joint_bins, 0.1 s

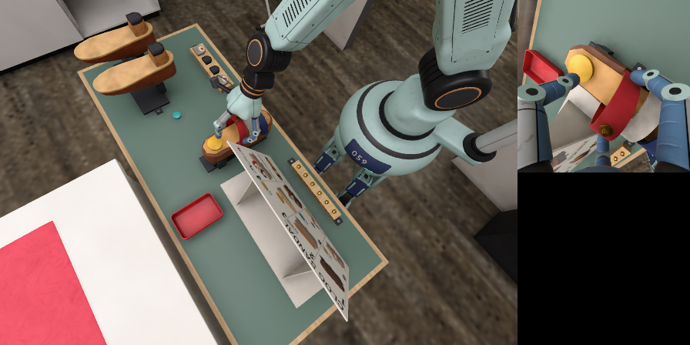R joints 52 28 121 64 19 82, 347 -357 128, 38 -11 -92, -89 21 -40, 78, tips 0 -44 147, 43 23 147, -43 23 147. Torso joints 315. Base. Camera 594 -98 746, -31 -17 -94, -65 75 7

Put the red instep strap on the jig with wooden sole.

127 128 127 117 128 139 113 128 128 128 127 128 128 129 128 128 128 128 128 128
